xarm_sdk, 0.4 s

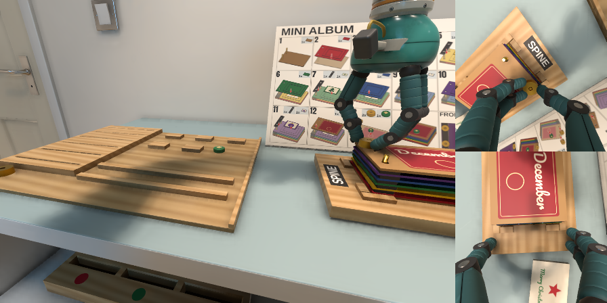R 554 -149 896, -7 37 -93, 97 25 3, 114, tips 0 -66 146, 12 65 147, -12 65 146. L 543 12 933, 1 -2 -100, 46 89 -1, 15, tips 0 18 145, 12 -16 147, -12 -13 147. Base. Head 30 21. Camera 185 47 1019, 81 47 -36, 50 -87 0
right.set_servo_cartesian([553.8, -148.8, 895.9, 178.1, -22.0, 105.4])
right.set_gripper_position(768)
right.move_thumb(0.0, -66.2, 145.6)
right.move_index(11.5, 64.7, 146.8)
right.move_middle(-11.5, 65.0, 146.4)
left.set_servo_cartesian([542.5, 11.8, 933.1, -179.5, 1.0, 152.5])
left.set_gripper_position(101)
left.move_thumb(0.0, 17.6, 145.2)
left.move_index(11.5, -15.8, 147.0)
left.move_middle(-11.5, -13.1, 146.6)
base.move(0.0, 0.0, 0.0)
head.move(30.0, 20.9)

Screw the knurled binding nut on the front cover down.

right.set_servo_cartesian([553.2, -150.0, 891.3, 177.4, -21.7, 105.8])
right.set_gripper_position(757)
right.move_thumb(0.0, -64.4, 146.2)
right.move_index(11.5, 65.5, 146.8)
right.move_middle(-11.5, 64.7, 146.5)
left.set_servo_cartesian([542.3, 11.7, 933.2, -180.3, 0.6, 100.8])
left.set_gripper_position(0)
left.move_thumb(0.0, 13.0, 144.2)
left.move_index(11.5, -10.9, 145.1)
left.move_middle(-11.5, -9.4, 145.4)
base.move(0.0, 0.1, 0.0)
